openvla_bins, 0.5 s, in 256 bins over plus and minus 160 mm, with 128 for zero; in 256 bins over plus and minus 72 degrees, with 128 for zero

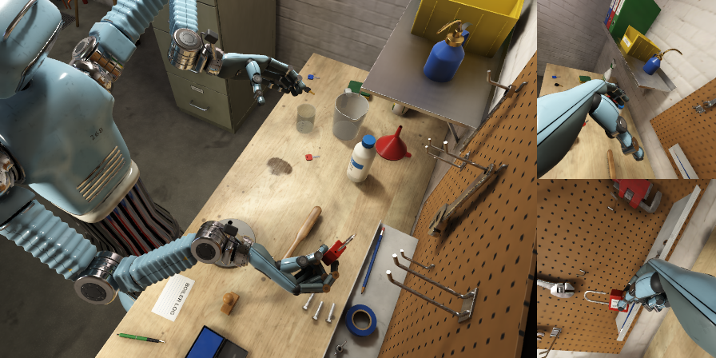R 120 164 757, 84 -51 18, 54 82 -19, 0, tips 18 70 126, 16 105 128, 7 69 78, -10 64 58, -22 63 51. L 30 -209 897, 53 84 -12, -73 38 -56, 108, tips 16 -23 126, 25 -155 127, 7 -155 127, -11 -156 122, -28 -156 103. Camera 2012, 0 -53 -85

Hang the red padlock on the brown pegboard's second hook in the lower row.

172 122 93 142 141 116 0 127 128 128 128 128 128 128 128 128 128 128 128 128 128 128 128 128 128 128 128 128 255 128 128 128 128 128 128 128 128 128 128 128 128 128 128 128
